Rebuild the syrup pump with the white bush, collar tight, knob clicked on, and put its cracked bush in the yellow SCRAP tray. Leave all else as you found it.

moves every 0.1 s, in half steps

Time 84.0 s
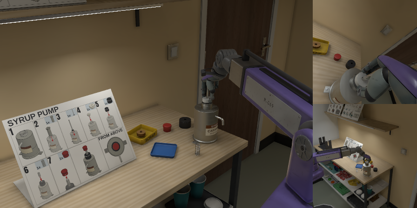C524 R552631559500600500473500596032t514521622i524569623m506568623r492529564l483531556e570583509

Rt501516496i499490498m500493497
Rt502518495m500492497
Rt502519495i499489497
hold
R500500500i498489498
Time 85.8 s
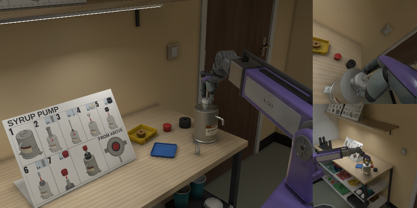C524 R552632559500600500473500596035t515520622i524570623m506569623r492529564l483531556e570584509

R500500500500498500500t500499500i500501500m500501499r500500499
Ri500501500m500501500
R502498498500498500500t500495500i500505500m500505500r500500501l500500501
R502496498500498500500t500493500i500509500m500510501r500501507l500500502
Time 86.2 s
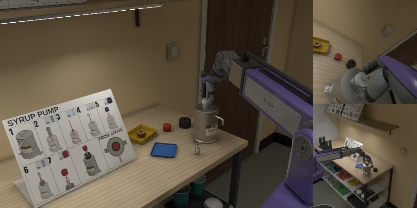C524 R552633559500600500472500596041t515517622i524574623m506572622r492529565l483531557e570584509

R500480500500502500500t500491500i500512500m500513501r500501506l500500507
R500460500500510500500t500490500i500512500m500514500r499502509l500500510
R500440498500516500500i500509500r499502508l499501507
R502430498500518500500t500497500r500501503l500500503
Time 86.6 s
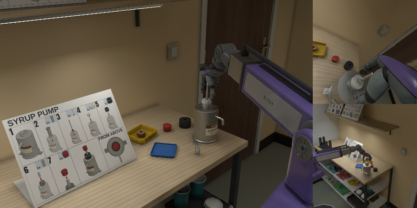C524 R552624559500600500479500598066t515507622i524588623m506587623r491531576l482531566e569579509

R500426500500520500500r500501503l500501502
R500426500500520500500l500501505
R498428500500520500500
R494436500500520500500
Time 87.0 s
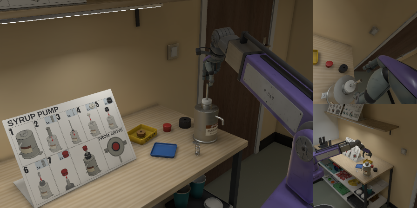C524 R552610559499600500492500600066t515507622i524588623m506588623r491532578l482532570e566567508

R480458506500522498500
R462482512500524498500
R444516522500528500500
R436542532500532500500
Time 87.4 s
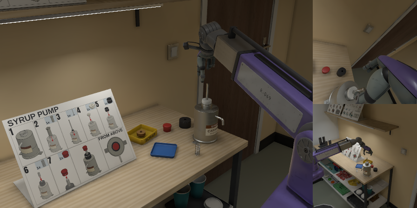C524 R544608562500600500511500599066t515507622i524588623m506588623r491532578l482532570e556563511

R442572548500536500500
R454590560500536500500
R468604570502534500500
R480606572502532500500
